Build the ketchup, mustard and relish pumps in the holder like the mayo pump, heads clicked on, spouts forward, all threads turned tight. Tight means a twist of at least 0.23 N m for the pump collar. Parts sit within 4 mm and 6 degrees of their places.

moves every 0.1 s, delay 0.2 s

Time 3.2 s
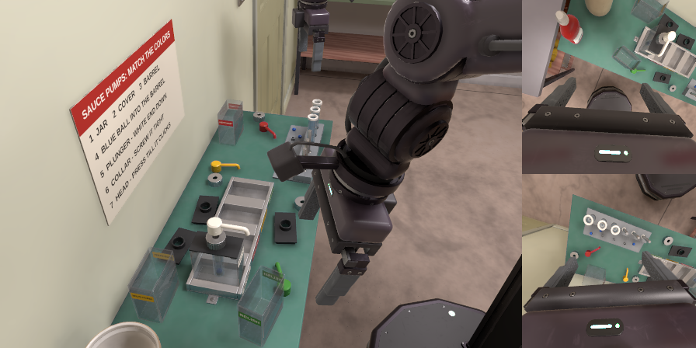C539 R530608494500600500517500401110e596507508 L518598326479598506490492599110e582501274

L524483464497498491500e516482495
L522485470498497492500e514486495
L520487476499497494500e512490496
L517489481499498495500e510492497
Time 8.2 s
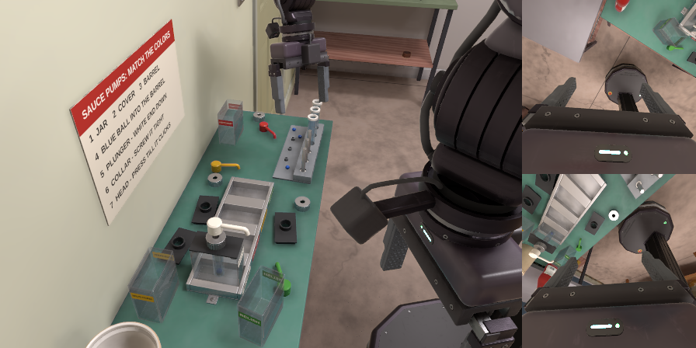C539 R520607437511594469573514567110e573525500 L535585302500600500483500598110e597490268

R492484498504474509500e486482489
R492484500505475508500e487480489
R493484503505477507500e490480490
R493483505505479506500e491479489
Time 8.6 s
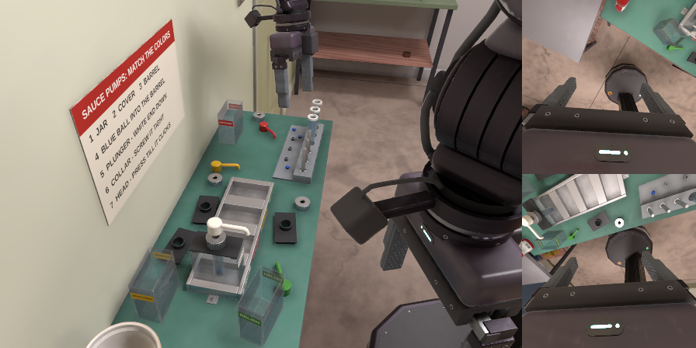C539 R517602436509597477543517589110e568519496 L535586302500600500483500598110e597489268

R493484507505481505500e493479490
R493484509505483505500e495480491
R493485509506485505500e496482492
R494486509505487504500e497483492
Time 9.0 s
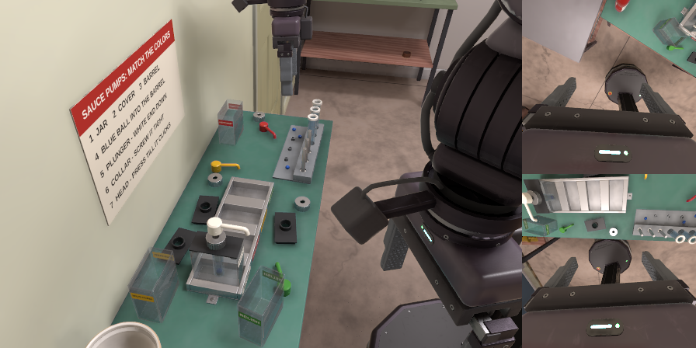C539 R513595438506599487512512599110e566510493 L535586302500600500483500598110e597490268

R495487509505489503500e498485493
R496488508504490503500e498487493
R497490507504492502500e499489495
R498492507503494501500e498491494
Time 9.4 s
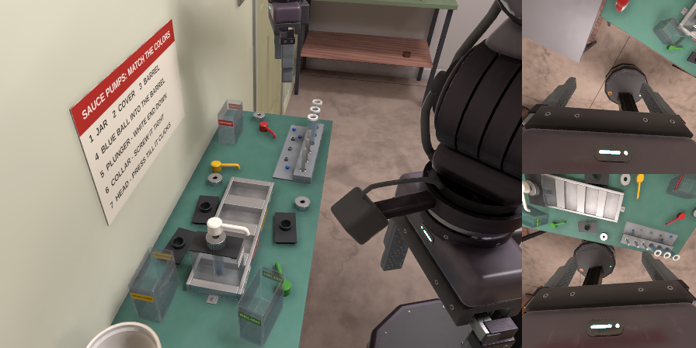C539 R510589442502600495492505600110e565503490 L535586302500600500483500598110e597490268

R499493505502496501500e498493495
R500495503501497501500e498495496
hold
hold
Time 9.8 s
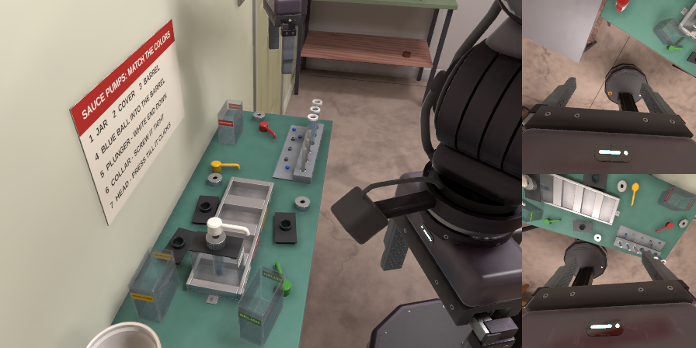C539 R509586445500600499483501599110e566499489 L535585302500600500483500598110e597490268

hold
hold
hold
R503498499
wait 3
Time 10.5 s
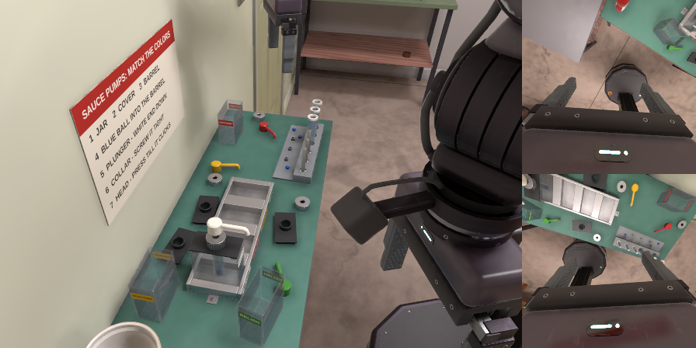C539 R509586445500600500482501598110e566498489 L535586302500600500483500598110e597490268

R501501500 L501501499
R501507500e497507497 L501506499e497508502
R502514500e497515497 L501514500e497516502
R502520500e497520497 L501521500e497521502
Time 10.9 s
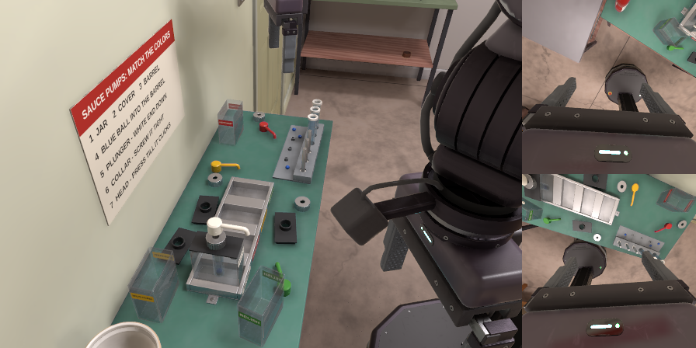C539 R509587445500600499482501598110e566499489 L535587302500600500483500598110e597491268

R501524500e496522497 L501525500e496523502
R501524500e496523497 L502524500e496523501
R501521500e497521497 L502520500e497521501
R501518500e497519497 L502518500e498520502
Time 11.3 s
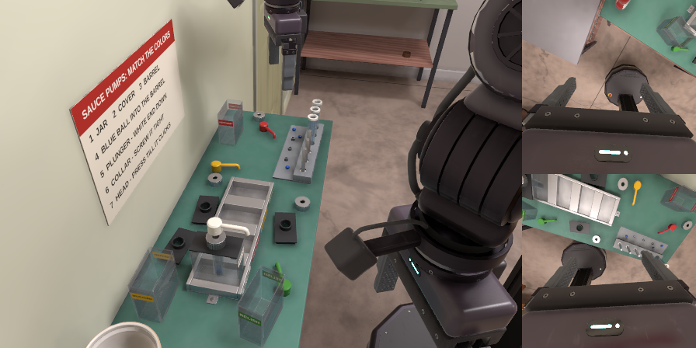C539 R509598445500600500482500598110e566509489 L535597302500600500483500598110e596501268

R502518500e497520497 L502519499e497521502
R502519500e497520497 L501520499e497521502
R501520500e497520497 L501520500e497521502
R501519499e497520497 L501520500e497521502
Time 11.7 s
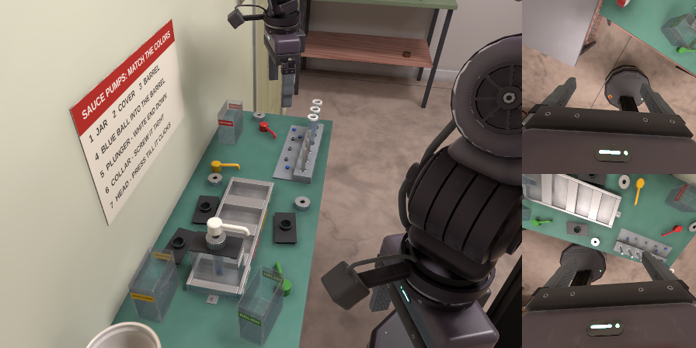C539 R509605445500600500482501598110e566515489 L535605302500600500483500598110e596507268

R501517499e497520497 L501517500e498520502
R501511500e498516497 L501511500e499516502
hold
R502499500 L502499500
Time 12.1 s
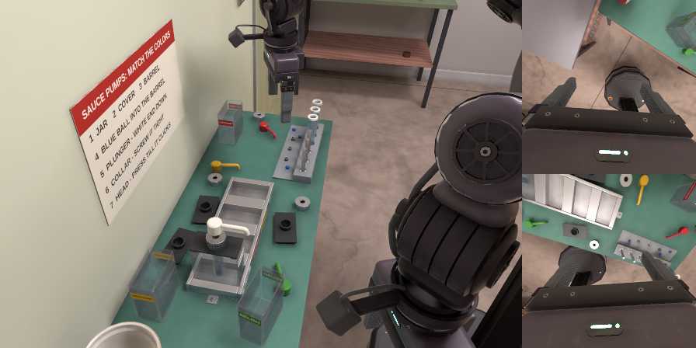C539 R509614445500600500482501598110e566525489 L535614302500600500483500598110e596517268

hold
hold
hold
B501500498
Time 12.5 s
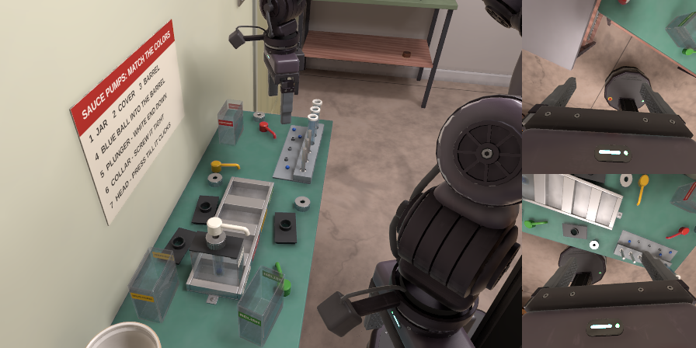C539 R509614445500600499482501598110e566526489 L535614302500600500483500598110e597518268

B507498490
B516495476
B526492461
B534489450
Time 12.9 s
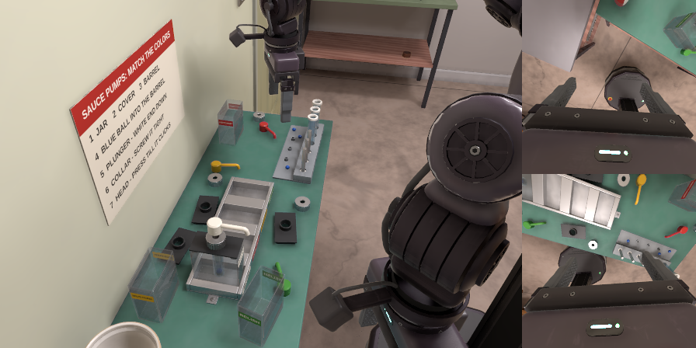C539 R509613449500600500486500599110e566526492 L530613306499600500486500599110e590518270

B540487442
R501500502500500500500 B543486437
B542486437
B539486441
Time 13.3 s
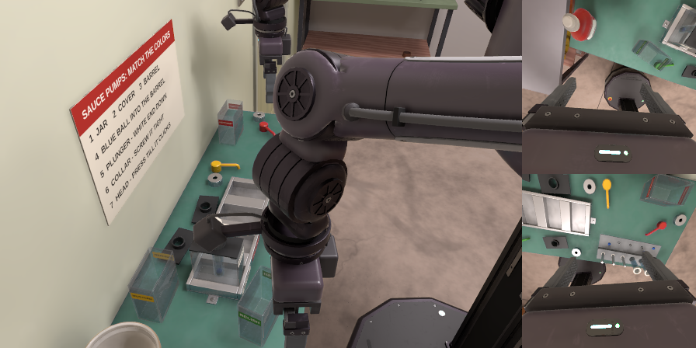C539 R504614471500600500500500600110e567526502 L503614325500600500501500600110e564518280

B534488448
B527491458
B519494472
B509497487
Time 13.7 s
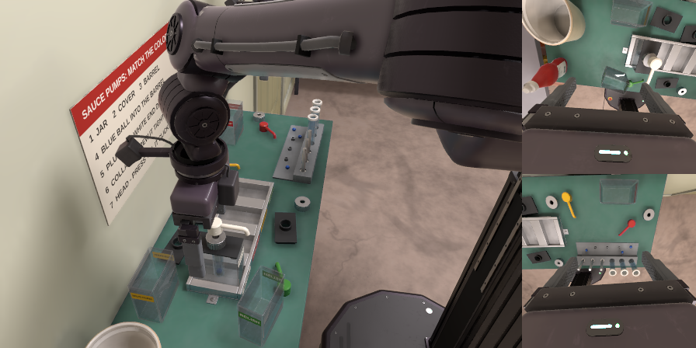C539 R504614499500600499519501598110e574526519 L476614356500600500519500598110e523518302

hold
R502498497
hold
hold
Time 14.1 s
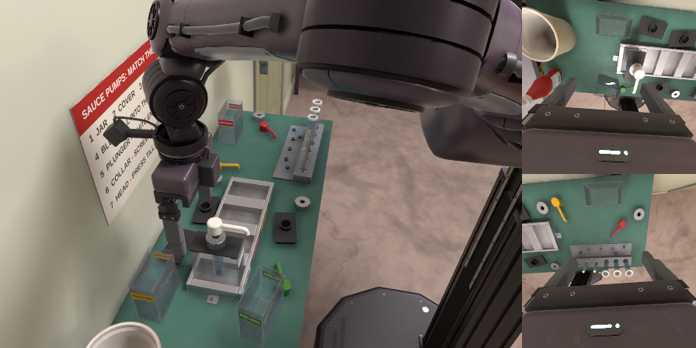C539 R505614502500600500521500598110e575526521 L474614360500600500521500598110e519518305

hold
hold
hold
hold
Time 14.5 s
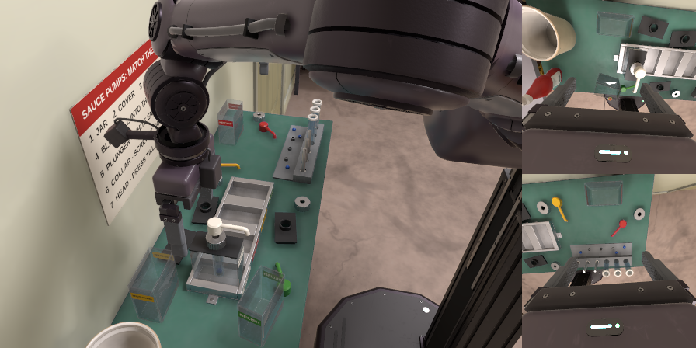C539 R505614502500600500521500598110e574526521 L474614360500600500522500598110e518518305

hold
L503501499500497500460
L505504499500493500460
L508507498500489500460
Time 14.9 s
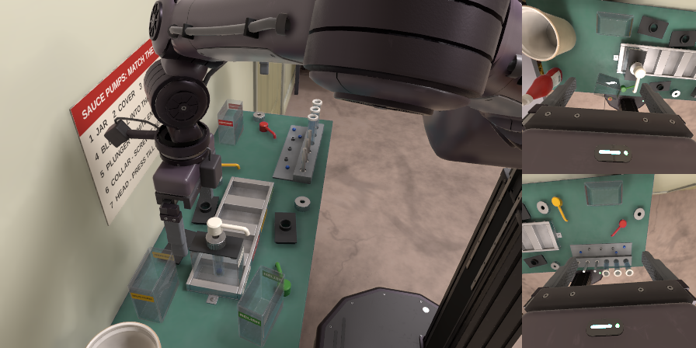C539 R505614502500600500521500598110e574526521 L474614360500600500520500598110e518518305

L511510497500486500460
L515513497500481500500
L518515496500476500500
L520517496500472500500
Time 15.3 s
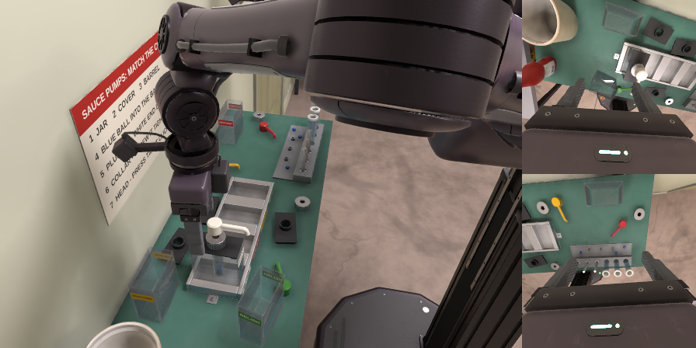C539 R505614502500600500521500598110e574526521 L479619359500600500498500600070e519522302

L521519496500469500500e500521488
L522520495500467500500e501521488
L522521495500468500500e501516491
L521519496500471500500e501512493
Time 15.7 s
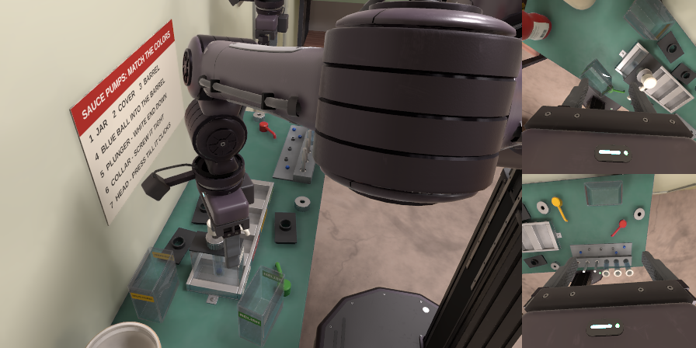C539 R505614502500600500521500598110e574526521 L487627357500600500453500588069e520530296

L519518497500473500500e500512495
L516517497500476500500e500510496
L514517497500480500500
L512517498500485500500e499513496
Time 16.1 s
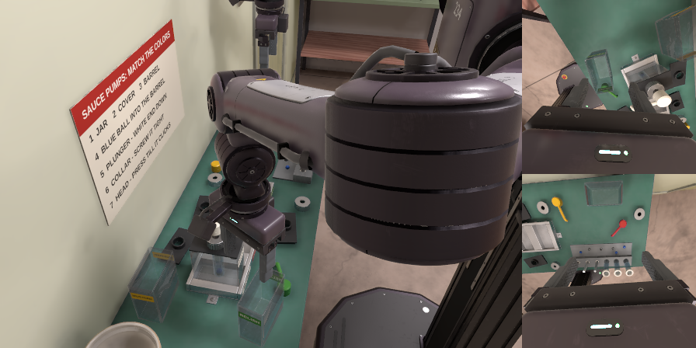C539 R505614502500600500521500598110e574526521 L495634356500600500424500565069e520534294

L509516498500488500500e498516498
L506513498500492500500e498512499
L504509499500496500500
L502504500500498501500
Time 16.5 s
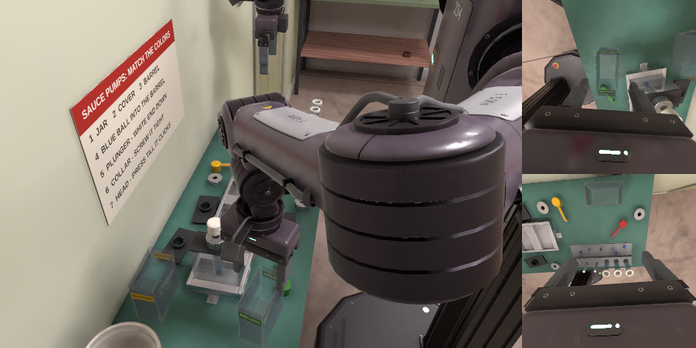C539 R505614502500600500521500598110e574526521 L499642355500600500412500547069e520539292

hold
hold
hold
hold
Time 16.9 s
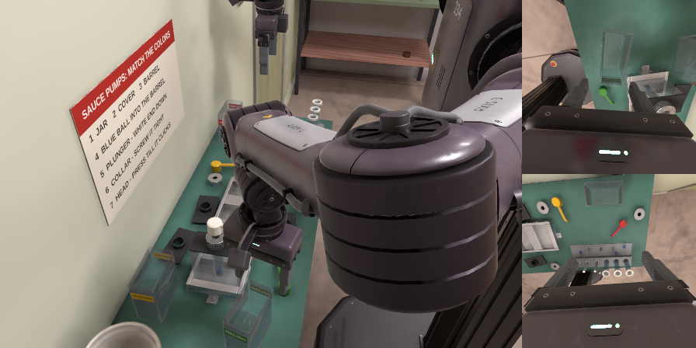C539 R505614502500600500521500598110e574526521 L500644355500600500410500544069e520541292

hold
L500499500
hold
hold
